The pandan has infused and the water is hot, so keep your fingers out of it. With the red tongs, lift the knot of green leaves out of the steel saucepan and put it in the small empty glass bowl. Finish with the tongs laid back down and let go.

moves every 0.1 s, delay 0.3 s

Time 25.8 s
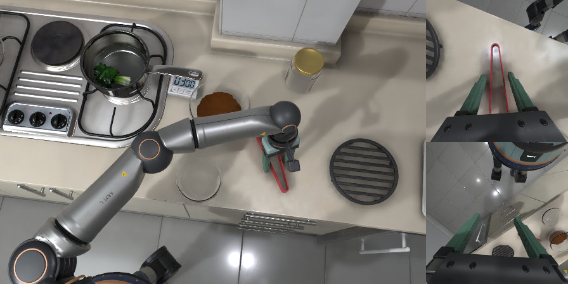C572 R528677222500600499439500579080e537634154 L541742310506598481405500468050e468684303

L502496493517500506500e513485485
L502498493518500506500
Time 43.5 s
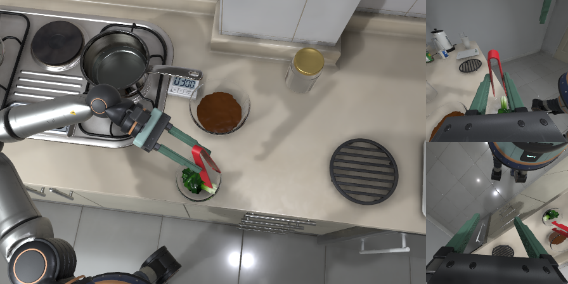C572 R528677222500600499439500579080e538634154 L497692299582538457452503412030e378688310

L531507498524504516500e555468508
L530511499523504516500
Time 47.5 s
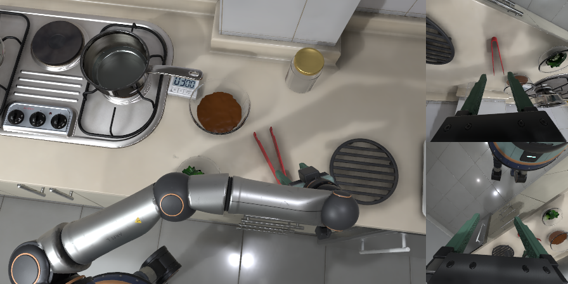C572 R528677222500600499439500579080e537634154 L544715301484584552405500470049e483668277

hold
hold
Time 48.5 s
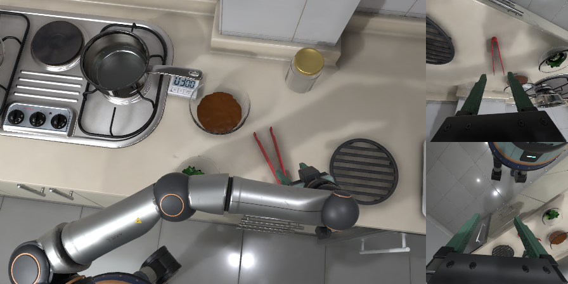C572 R528677222500600499439500579080e537634154 L544715302484584552405500470049e483668277

hold
hold
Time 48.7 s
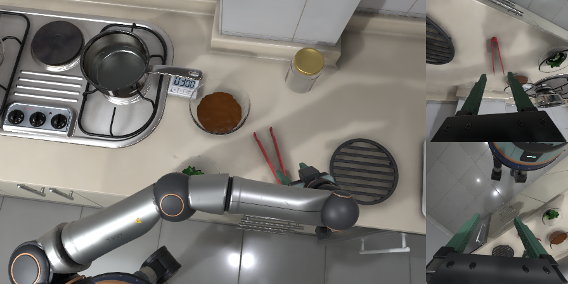C572 R528677222500600499439500579080e537634154 L544715302484584552405500470049e483668277

done
